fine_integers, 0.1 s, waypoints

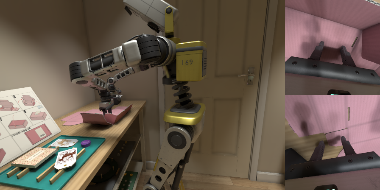R 598 -111 835, 11 12 -99, -29 95 9, 50. L 440 74 815, 0 0 -100, -30 95 0, 50. Base. Camera -211 703 1141, 50 -84 -20, -86 -50 -6
59790,-11136,83467,-4295,29751,1593,4996,44045,7426,81480,4710,-31009,49,4985,0,0,0

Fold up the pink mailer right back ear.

59695,-10494,81129,-3953,29818,1567,4996,44191,7797,80308,4740,-31024,240,4996,-1,1,-5
